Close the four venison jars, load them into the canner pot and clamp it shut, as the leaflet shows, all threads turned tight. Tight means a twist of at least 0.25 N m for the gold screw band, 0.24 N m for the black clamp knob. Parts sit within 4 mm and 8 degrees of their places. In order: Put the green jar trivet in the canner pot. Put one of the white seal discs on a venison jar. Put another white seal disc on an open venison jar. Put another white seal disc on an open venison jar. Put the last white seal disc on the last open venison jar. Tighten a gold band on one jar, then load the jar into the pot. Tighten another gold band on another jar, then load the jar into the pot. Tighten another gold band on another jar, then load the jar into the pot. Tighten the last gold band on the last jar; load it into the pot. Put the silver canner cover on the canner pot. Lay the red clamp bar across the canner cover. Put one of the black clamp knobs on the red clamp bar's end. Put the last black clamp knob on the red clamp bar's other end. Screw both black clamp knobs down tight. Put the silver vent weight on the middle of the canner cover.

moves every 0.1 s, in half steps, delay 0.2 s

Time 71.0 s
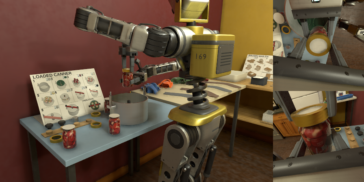C514 R486557526441512420420500559060e587537590 L490543531500600499544499410058e450483471

L500500500500606500500
L500500500500604500500
L498500500502604500500e496510497
R500500498 L498500500502606500500
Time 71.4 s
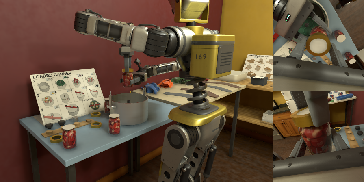C514 R487557526441512420420500560060e587537590 L490543531500600499465499406058e449486472

L500500500500606500500
L500500502500604500500e498510502
L500500502500598500500
L502500500500564500500
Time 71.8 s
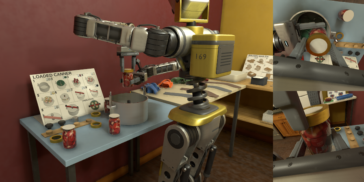C514 R486557526440512421420500560060e587537590 L490543531500600500405500468059e449489472

hold
hold
hold
hold
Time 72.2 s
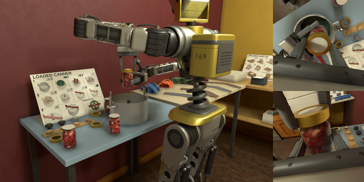C514 R486557526439512422421500561060e588537590 L490543531500600500400500493059e449490472

hold
R502496498
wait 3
R502496500500496500540
hold
hold
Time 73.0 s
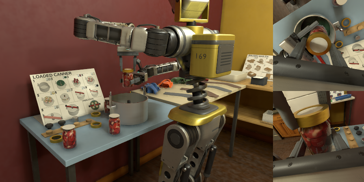C514 R487556526440512421421500561077e588537590 L490543531500600500400500494059e449490472

R500502500
hold
hold
R503500505
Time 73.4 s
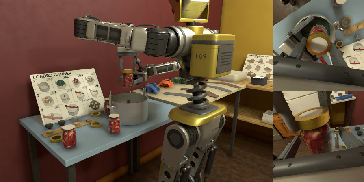C514 R487556526441512420420500560100e587536590 L490543531500600500400500495059e449490472

R510500512
R523496530 L500500500
R541492556 L500502500
R555490577 L500516500500498500500
R562488586 L500536500500494500500
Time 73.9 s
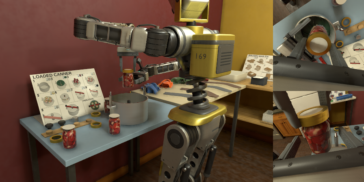C514 R490555531441512420420500560100e594535592 L490544531500600500400500495059e449490472

R562488584e563474509 L500558500500490500500
R559490580e555472508 L500574500500486500500e495532505
R545492565 L500586500500484500500e497536504
R528494539 L500592500500482500500e499542506
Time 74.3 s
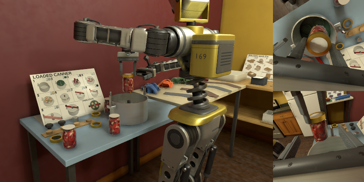C514 R504553549441512420420500560100e608529594 L490554531500600500401500490059e448496473

R513496519 L500592500500482500500e500544510
L500588502500484500500
L500578500500486500500
L500564500500488500500
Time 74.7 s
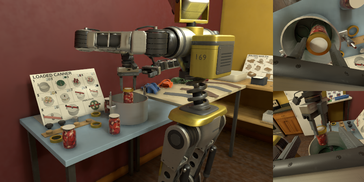C514 R509552557441512420420500560100e612528594 L490575531500600500403500476059e448506475

L500542500500492500500
L500520500
L500506500
L500500500
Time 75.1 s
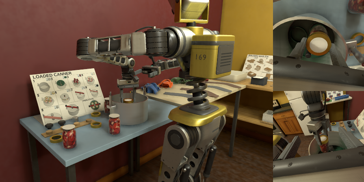C514 R509552557441512420420500560100e612528594 L490588531500600500405500469059e449512475

hold
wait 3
R500502500
hold
hold
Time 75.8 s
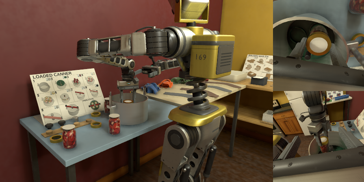C514 R509552557441512420420500560100e612528594 L490588531500600500405500469059e449512475

hold
L500502500
L500506500
L502512500
L502516500
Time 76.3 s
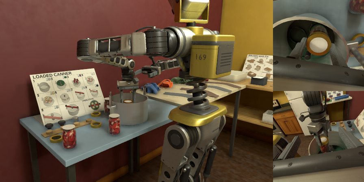C514 R509552557441512420420500560100e612528594 L490589531500600500405500469059e449513475

L500516500
L500512500
L500506500
hold
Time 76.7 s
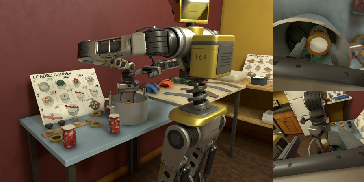C514 R509552557441512420420500560100e612528594 L490593531500600500405500469059e450515476

hold
L500502500500498500515
hold
hold
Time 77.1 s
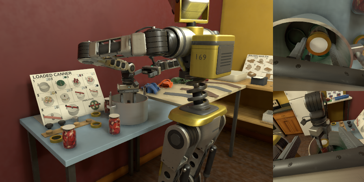C514 R509552557441512420420500560100e612528594 L490593531500600500405500469059e450515476

hold
L500498500
L500494500
L500484500
L500464500500494500500
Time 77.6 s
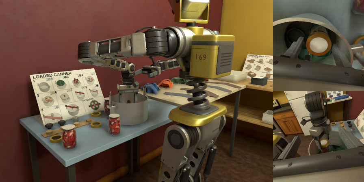C514 R509552557441512420420500560100e612528594 L490593531500600500405500468074e450515476

L500444500500484500500
L498430500500464500500
L494426497500444500500e494458491
L483442493500426500500e491468480
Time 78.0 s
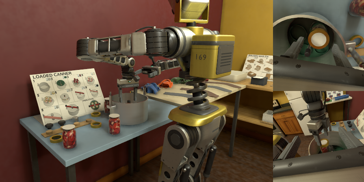C514 R509552557441512420420500560100e612528594 L490579531500600500414500450074e448510474

L470464489500414500500e491486472
L454492484500408500500e489500461
R500502500 L441514479498406500500e489508457
L433526478500406500500e490510454
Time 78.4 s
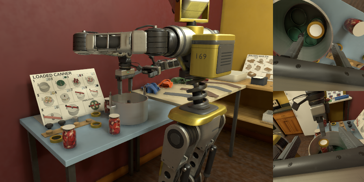C514 R509552557441512420420500560100e611528594 L483573529499600500454500411074e446506468

L429532477500406500500
L429532475500406500500
L427532475500406500500
L427532475500406500500
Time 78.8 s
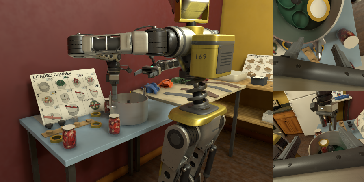C514 R509552557441512420420500560100e612528594 L468580524500600500525500403074e444509458

L431532478500406500500
L437536479500408500500e501512474
L444544482500414502500e501512482
L460558487500426502500e503522494
